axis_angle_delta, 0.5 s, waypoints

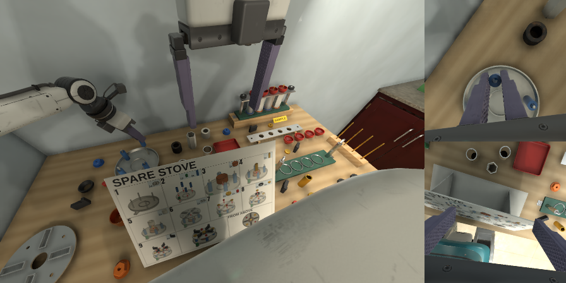R 342 -149 1198, 0 0 -100, 0 -100 0, 128. L 624 80 943, 19 -24 -95, -79 -62 0, 19. Base. Head -24 49. Camera 141 -32 1369, 60 -27 -75, -41 -91 0

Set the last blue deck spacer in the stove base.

right position: 0.0 0.0 0.0
left position: 0.0 0.1 -5.5; gripper: 0.0
base: 0.0 0.0 0.0
